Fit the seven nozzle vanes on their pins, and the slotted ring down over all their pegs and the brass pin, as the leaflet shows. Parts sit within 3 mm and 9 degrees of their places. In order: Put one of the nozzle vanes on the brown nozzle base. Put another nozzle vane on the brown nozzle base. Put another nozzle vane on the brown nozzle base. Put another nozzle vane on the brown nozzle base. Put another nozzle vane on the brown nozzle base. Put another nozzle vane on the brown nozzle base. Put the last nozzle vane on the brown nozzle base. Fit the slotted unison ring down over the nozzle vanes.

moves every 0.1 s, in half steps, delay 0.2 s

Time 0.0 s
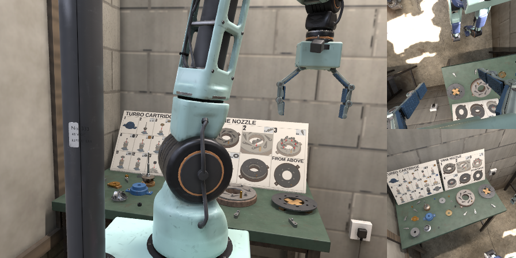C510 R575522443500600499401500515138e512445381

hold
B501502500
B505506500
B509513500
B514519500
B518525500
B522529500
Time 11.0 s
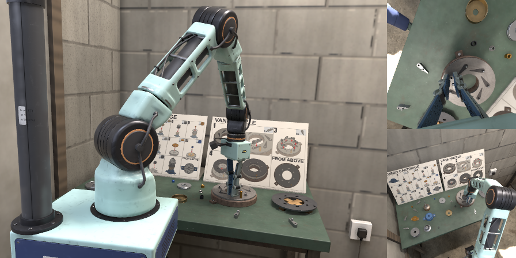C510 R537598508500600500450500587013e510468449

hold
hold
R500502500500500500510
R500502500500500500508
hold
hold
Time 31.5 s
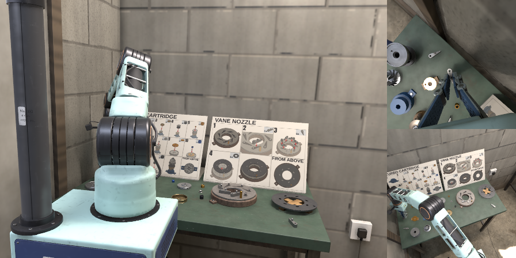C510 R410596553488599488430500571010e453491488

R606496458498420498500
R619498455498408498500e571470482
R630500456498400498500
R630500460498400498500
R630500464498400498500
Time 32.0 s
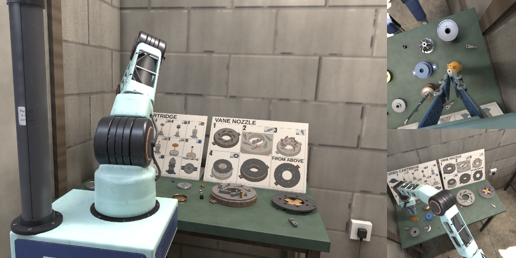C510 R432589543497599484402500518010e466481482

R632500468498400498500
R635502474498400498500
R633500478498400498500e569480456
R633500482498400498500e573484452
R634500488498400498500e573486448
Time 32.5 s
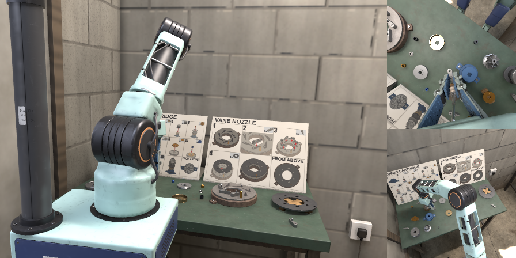C510 R468589534512599488428500431010e485473472

R634500494498398498500
R634500496500400500500
R632502500500400500500
R630502504500400498500
R617510509500412498500e585538455
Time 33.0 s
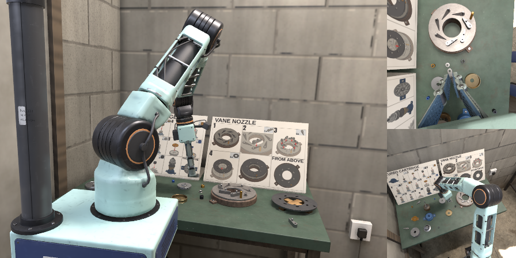C510 R504589531517599502514500401011e505470457

R597518510500426500500
R564522506500450500500
R534520504500472498500
hold
R502504500
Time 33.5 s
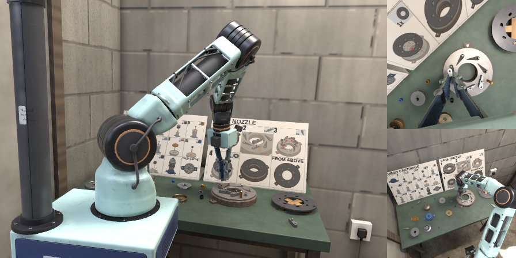C510 R532592532510599513576501435011e525480446

hold
hold
hold
R500502502
R500506502500502500500
R500508502
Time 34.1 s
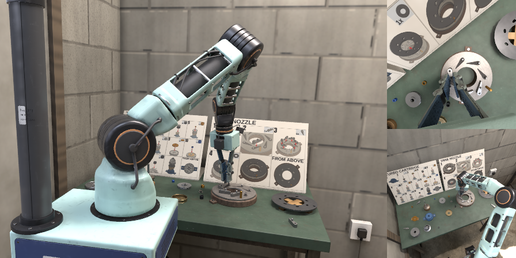C510 R534593533511598514579500439011e526481446

R500510500
R500510500
R500510500
R500510500
R500510500
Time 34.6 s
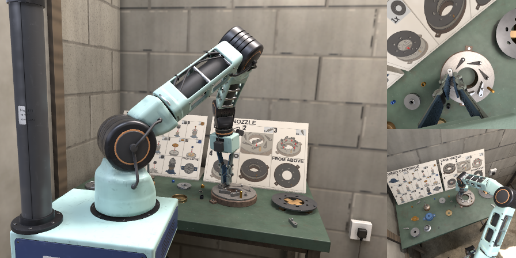C510 R534596533511598513579500438011e526482448

R500508500
R500504500
R500502500
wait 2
R500502500500500500510
hold
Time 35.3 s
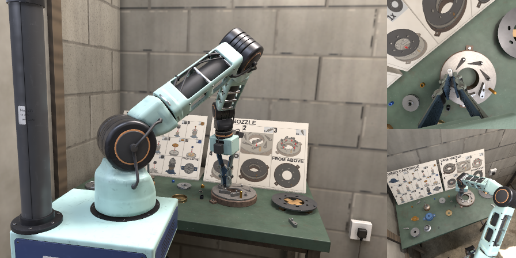C510 R534597533511598514579500438011e527483448

R500502500
hold
R500492500
R500478500
R498464500
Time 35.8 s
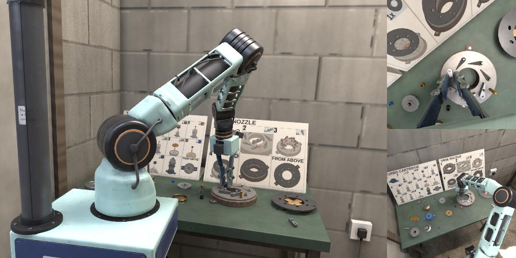C510 R534598533511598514579500438021e527483448

R494458502
R479466509500506502500
R453482519498512504500
R422494535498516504500
R398500544498522504500e463504552
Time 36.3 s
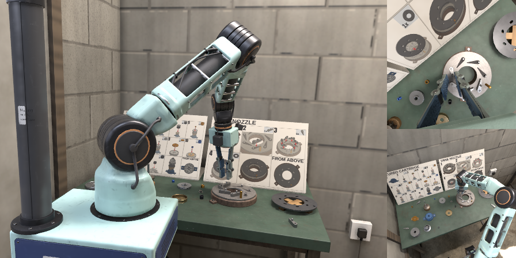C510 R533590533511598514578500438021e524479447

R385500547498526506500
R379500549498526506500
R379500551498526506500
R375500552496526506500
R377500552496526506500
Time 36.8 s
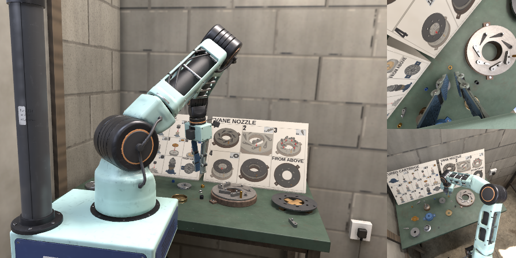C510 R505589545508599510563502422021e513480461

R379500549498526506500
R379500549498526506500e437536560
R377498552496526506500
R383504549496526506500
R388514545496524506500
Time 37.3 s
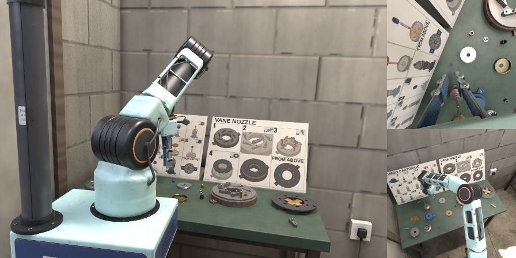C510 R472589559505600504542502409021e496487479

R412526537498518506500
R441540526500512504500
R469542514500506502500
R488536507
R500524502
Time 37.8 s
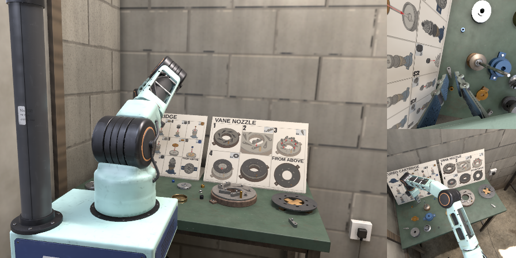C510 R446594570500600500523499403021e478500492

hold
hold
hold
R500500500
R502508500500502500500
